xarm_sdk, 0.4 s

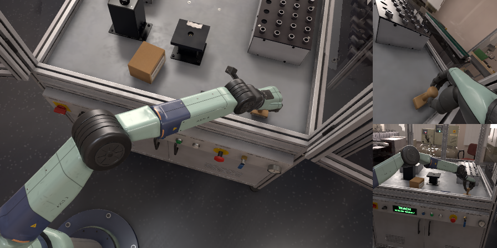R 677 -559 819, 10 -13 -99, 62 -76 17, 23, tips 15 28 124, 24 67 125, 6 66 125, -10 40 63, -21 39 57. Camera 167 -399 1683, 39 8 -92, 28 -96 3
arm.set_servo_cartesian([676.7, -559.4, 819.0, 170.3, 0.3, 39.1])
arm.set_gripper_position(208)
arm.move_thumb(14.9, 27.9, 123.8)
arm.move_index(23.8, 67.0, 125.4)
arm.move_middle(5.8, 65.9, 125.1)
arm.move_ring(-9.8, 40.0, 63.0)
arm.move_little(-20.8, 38.9, 56.9)

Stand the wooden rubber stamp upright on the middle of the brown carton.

arm.set_servo_cartesian([681.9, -529.8, 869.2, 170.2, 0.3, 39.1])
arm.set_gripper_position(74)
arm.move_thumb(16.1, 42.9, 119.5)
arm.move_index(22.9, 57.9, 123.4)
arm.move_middle(5.8, 57.8, 122.1)
arm.move_ring(-9.8, 40.0, 58.9)
arm.move_little(-20.8, 39.4, 53.9)
